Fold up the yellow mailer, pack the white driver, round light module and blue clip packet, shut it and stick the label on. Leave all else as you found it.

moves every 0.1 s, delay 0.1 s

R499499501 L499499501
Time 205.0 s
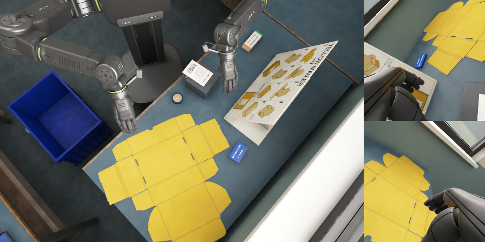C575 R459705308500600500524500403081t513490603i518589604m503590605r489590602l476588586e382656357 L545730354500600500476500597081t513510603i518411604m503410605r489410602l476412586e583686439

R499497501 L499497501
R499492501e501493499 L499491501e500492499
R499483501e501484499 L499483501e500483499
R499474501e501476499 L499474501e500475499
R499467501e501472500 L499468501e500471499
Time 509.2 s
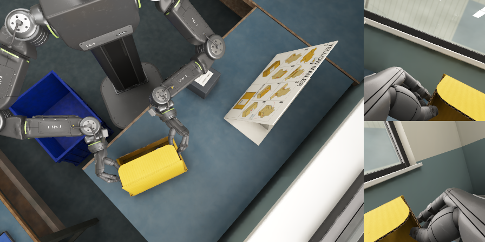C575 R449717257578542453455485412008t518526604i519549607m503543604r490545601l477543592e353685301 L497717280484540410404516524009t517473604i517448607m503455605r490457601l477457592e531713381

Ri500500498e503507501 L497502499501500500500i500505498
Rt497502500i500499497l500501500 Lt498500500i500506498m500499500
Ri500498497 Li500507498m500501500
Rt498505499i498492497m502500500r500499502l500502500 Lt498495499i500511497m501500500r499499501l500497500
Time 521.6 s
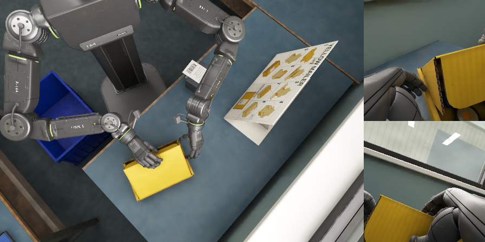C575 R480722276562576479535449421035t513516604i518563606m504565606r489568602l477566592e369696300 L504739285452585479454496589054t512494605i517427605m503427605r489427602l477425592e545692384

R499508503495500498500i500499500m500499500 Lt501503500i500499500
R498512505493500497500t500499500i500501500m500501500r500501500l500501500 L499500500r500498500
R497513506492500496500t500498500i500502500m500502500r500502500l500502500 Ll500500501
R497514506491500495500t500497500i500503500m500503500r500503500l500503500 Ll500499500
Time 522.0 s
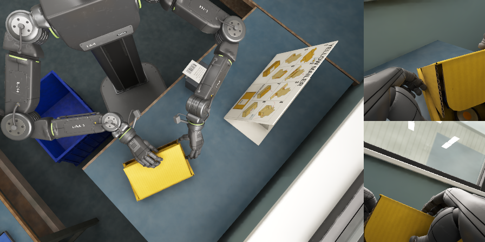C575 R480724277563574476534445424036t513516604i518563606m504565606r489568602l477566592e369698301 L504739285452585479454496589058t513496605i517425605m503426605r489426602l477424591e545691384

R497514506490500495500t500497500i500503500m500503500r500503500l500503500
R497514507489500495500t499493500i500506500m500505500r500506500l500505500
R497514508488500494500t499493500i500506500m500505500r500503500
R496514509487500494500t499493500l500503500 Lt500500499
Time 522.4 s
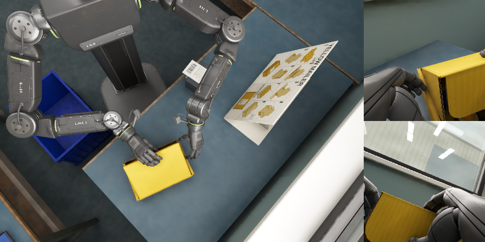C575 R479728278567567468531435430045t513512604i518568606m504570606r489572602l477571592e367705305 L504739285452585479454496589058t513496605i517426605m503426605r489425602l477423591e545691384

R495514511486500493500m499501500r500499500e498519514 Li501500500l500501500
R493511511489500495500t499497500i500499500m499499500e496514511
R491509512492500496500t500502500i499500500r500495500e495511509
R490511514493500496500t500510500i499496500m500498500r500497500e494511510 Li500499500
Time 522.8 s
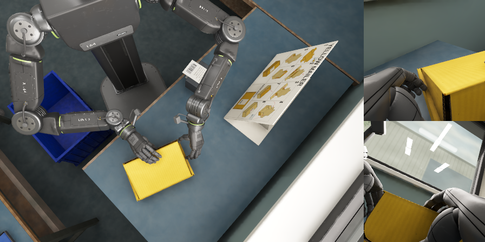C575 R478732281571557458527424441055t513505604i518572606m503573606r489574602l477574592e366711309 L505739285452585479454496589058t513496604i518426605m503426605r489425602l477424591e545691384

R490515516493500496500t501512500m500497500r500498500 Lt500500501l500501501
R492518515t500512499i500495499m500497499
R495521513t500510498i500493499m500495499 Ll500500501
R497522509t499507498i500491499m500492499r500498500 Ll500499500
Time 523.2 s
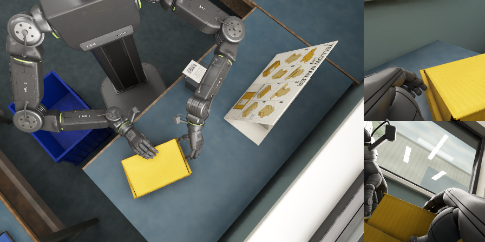C575 R475736285573551454524419447040t514519604i517570605m503572606r489573602l477574592e364715313 L504739285452585479454496589059t513497605i518425605m503426605r489425602l477424591e545692384

R498522506t499501500i500490499m500491499l500499500
R499521504t498493503
R499520503t497485506i500495500r500499500
R500518501t496479507i500497500
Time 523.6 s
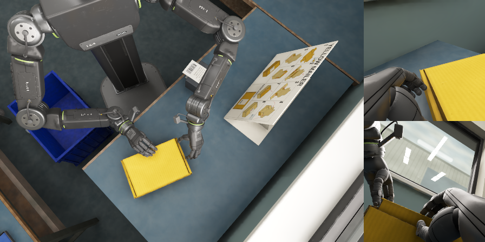C575 R474741287573550454523418448013t516540597i517563605m503567605r489571602l477573592e365718315 L504739285452585479454496589058t513496605i518425605m503426605r489425602l477424591e545692384

R500517500t496477508i500498500m500495500
Rt496474509
Rt495472511i500498500m500495500
R501512500i500498500
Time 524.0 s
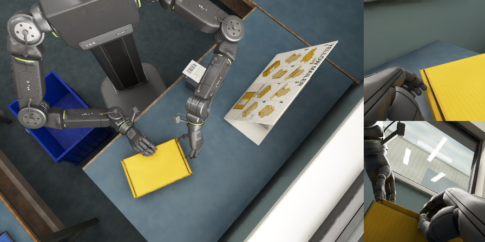C575 R474743288574549453522417448007t518547593i517564605m503569606r489571602l477573592e365719316 L504739285452585478454496589058t513496605i518425605m503426605r489425602l477423591e545692384

Rt494470511i500498500
Ri500498500
Rr500499500
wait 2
Ri500498500
Rm500494500
L501501498
Rt494469512
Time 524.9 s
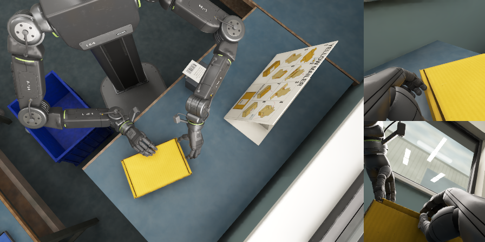C575 R474744288573549453522417449007t518548593i518565605m503569606r489572602l477573592e365719316 L504739285452585478454496589058t513496605i518425605m503426605r489425602l477423591e545692384

Rm500494499r500499500
hold
hold
R501504499t494468512i500499500m500495500r500500501
R501497499t494464512i500503500m500499500r500501500l500502500
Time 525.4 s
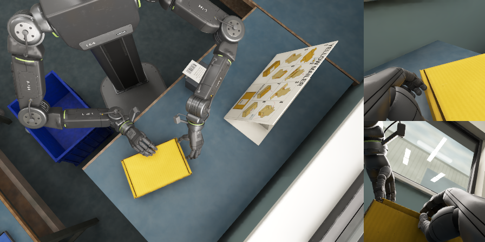C575 R474744288573549453522417448007t518548593i518565606m503570606r490572602l477573592e365719316 L504739285452585478454496589058t513496605i518425605m503426605r489425602l477423591e545692383

R501491500t494459512i500508500m500504500r500503500l500503500
R501487501t495460510i500510500m500508499r500504500l500504499e498493495
R500488503506501504500t495455507r500503500e498492493
R500491504511502508500t495452503e499490492
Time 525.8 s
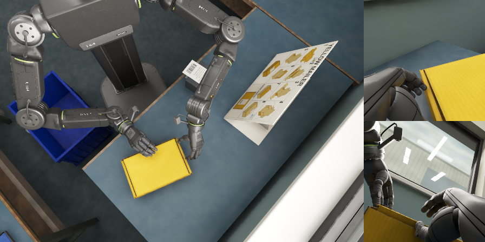C575 R474739288573550454523418447027t516534600i518574606m503574605r489575602l477576591e364718315 L505740284452585479454496589058t513496605i518425605m503426605r489425602l477423591e545692383

R500494504515503511500t496452499m500501500e500490491
R500493503516504512500t497468497e503489490
R499490503516504512500t500502500e505487488
R499490504516504512500t501514503e507486487
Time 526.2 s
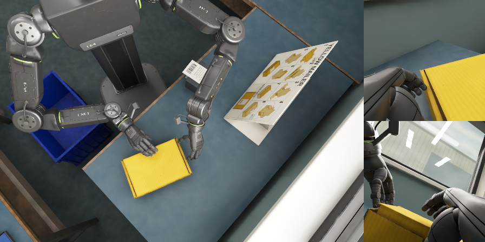C575 R474738288564566461530431434076t511487602i518575606m503576605r489576602l478575592e364714312 L505740284452585479454496589058t513496605i518425605m503426605r489425602l477423591e545692384

R499491504516503512500t501514502e509485486
R499492504516503512500t501508501e510484486
R499495504516504512500e512485487
R499498504515504511500
